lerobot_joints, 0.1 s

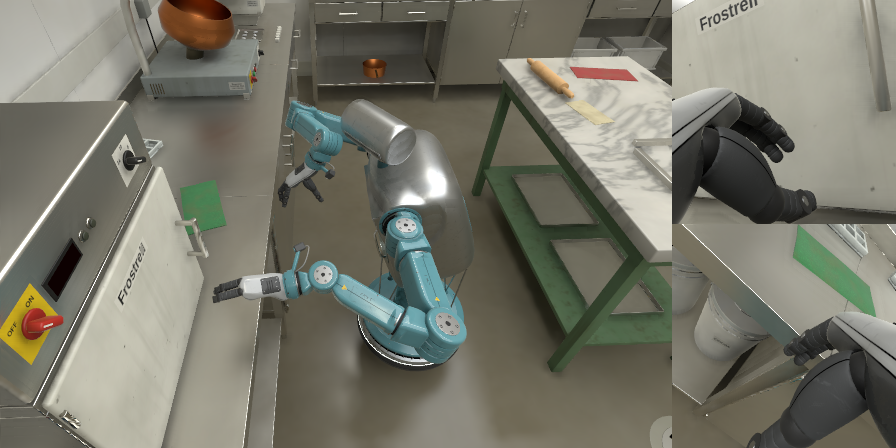R joints 130 7 -71 116 -95 111 -75, 440 23 923, -10 0 -99, 99 0 -10, 96, tips 15 -12 123, 21 106 124, 4 106 125. L joints 113 100 -73 129 35 -43 96, 593 433 1005, 79 -21 -58, -59 -53 -61, 42, tips 15 -18 124, 21 -75 125, 4 -75 125. Torso joints 72. Camera 365 986 1749, -2 -72 -70, -100 4 -1
{"right_j1.pos": 130.3, "right_j2.pos": 7.1, "right_j3.pos": -71.3, "right_j4.pos": 115.6, "right_j5.pos": -95.2, "right_j6.pos": 111.0, "right_j7.pos": -74.6, "right_grip.pos": 100, "right_thumb_x.pos": 15.0, "right_thumb_y.pos": -12.0, "right_thumb_z.pos": 123.1, "right_index_x.pos": 21.2, "right_index_y.pos": 105.6, "right_index_z.pos": 124.3, "right_middle_x.pos": 4.0, "right_middle_y.pos": 106.3, "right_middle_z.pos": 125.3, "left_j1.pos": 113.1, "left_j2.pos": 100.3, "left_j3.pos": -72.6, "left_j4.pos": 129.2, "left_j5.pos": 35.2, "left_j6.pos": -43.5, "left_j7.pos": 96.1, "left_grip.pos": 43, "left_thumb_x.pos": 14.8, "left_thumb_y.pos": -18.4, "left_thumb_z.pos": 124.4, "left_index_x.pos": 21.0, "left_index_y.pos": -75.0, "left_index_z.pos": 125.1, "left_middle_x.pos": 4.2, "left_middle_y.pos": -75.0, "left_middle_z.pos": 125.3, "t1.pos": 71.6}

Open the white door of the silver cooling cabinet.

{"right_j1.pos": 130.3, "right_j2.pos": 7.1, "right_j3.pos": -71.3, "right_j4.pos": 115.6, "right_j5.pos": -95.2, "right_j6.pos": 110.9, "right_j7.pos": -74.6, "right_grip.pos": 100, "right_thumb_x.pos": 15.0, "right_thumb_y.pos": -12.0, "right_thumb_z.pos": 123.1, "right_index_x.pos": 21.2, "right_index_y.pos": 105.6, "right_index_z.pos": 124.3, "right_middle_x.pos": 4.0, "right_middle_y.pos": 106.3, "right_middle_z.pos": 125.3, "left_j1.pos": 115.2, "left_j2.pos": 94.6, "left_j3.pos": -69.1, "left_j4.pos": 130.8, "left_j5.pos": 37.6, "left_j6.pos": -58.0, "left_j7.pos": 103.2, "left_grip.pos": 43, "left_thumb_x.pos": 14.6, "left_thumb_y.pos": -18.5, "left_thumb_z.pos": 123.8, "left_index_x.pos": 21.0, "left_index_y.pos": -75.2, "left_index_z.pos": 125.1, "left_middle_x.pos": 4.3, "left_middle_y.pos": -74.8, "left_middle_z.pos": 125.0, "t1.pos": 71.6}
